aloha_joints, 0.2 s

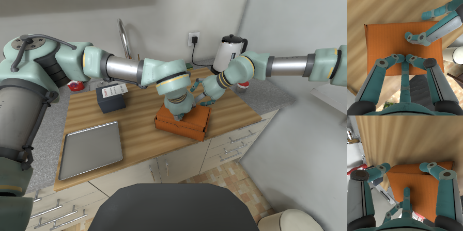R joints 108 39 -118 100 -87 40 25, 583 -97 120, 31 52 -80, -86 -20 -47, 75, tips 0 -44 146, 38 22 147, -40 29 147. L joints 101 15 -97 114 -136 92 -6, 490 -36 136, 42 -17 -89, 9 -97 23, 4, tips 0 10 146, 8 -5 147, -9 -5 147. Torso joints 401. Base. Head 0 47. Camera 108 -1 526, 68 0 -73, 0 -100 0
[1.764, 0.263, -1.685, 1.998, -2.376, 1.604, -0.110, 0.03, 0.000, 0.010, 0.146, 0.008, -0.005, 0.147, -0.009, -0.005, 0.147, 1.877, 0.673, -2.053, 1.749, -1.514, 0.700, 0.432, 0.53, 0.000, -0.044, 0.146, 0.038, 0.022, 0.147, -0.040, 0.029, 0.147, 0.401, 0.000, 0.000, 0.000, -0.001, 0.818]

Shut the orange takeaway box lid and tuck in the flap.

[1.730, 0.262, -1.711, 2.017, -2.426, 1.593, -0.074, 0.03, 0.000, 0.010, 0.147, 0.008, -0.006, 0.147, -0.008, -0.005, 0.147, 1.908, 0.702, -2.031, 1.738, -1.470, 0.757, 0.358, 0.51, 0.000, -0.045, 0.146, 0.037, 0.022, 0.146, -0.038, 0.023, 0.147, 0.402, 0.000, 0.000, 0.000, -0.003, 0.818]
